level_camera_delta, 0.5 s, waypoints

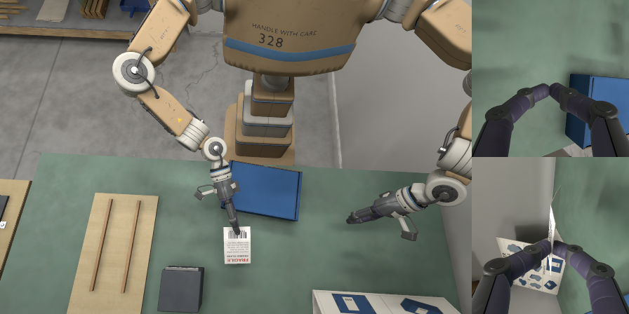R 6 673 -9, 28 31 -91, -1 95 32, 0, tips 0 -6 145, 0 7 146. L 343 677 14, -47 84 -28, -87 -48 3, 0, tips 0 6 146, 0 -7 146. Base. Camera 824, 0 96 29, 100 -1 0

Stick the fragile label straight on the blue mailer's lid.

R637498553501494500500t500507496i500489494 L500500500t500497499i500504498 B500500500
